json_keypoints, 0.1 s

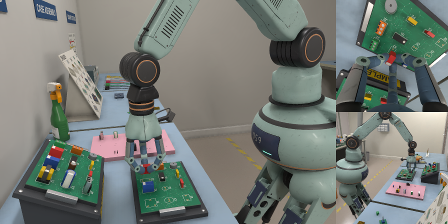R 490 100 64, -1 -2 -100, 9 100 -2, 12, tips 0 -15 146, 10 8 145, -10 8 144. Base. Camera 587 687 400, -25 -92 -31, -96 27 -3
{"arm": {"points": [490.5, 102.3, 184.1, 488.5, 83.8, 64.5, 491.2, 115.3, 63.8], "thumb": [0.0, -15.1, 146.0], "index": [10.4, 8.3, 144.6], "middle": [-9.9, 8.4, 144.2]}, "base": [0.0, 0.0, 0.000]}

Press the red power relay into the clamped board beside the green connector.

{"arm": {"points": [490.3, 103.1, 177.5, 489.0, 86.7, 57.8, 491.4, 114.9, 57.2], "thumb": [0.0, 8.1, 132.7], "index": [-12.6, -8.7, 126.6], "middle": [11.0, -8.6, 128.2]}, "base": [0.0, -0.1, 0.000]}
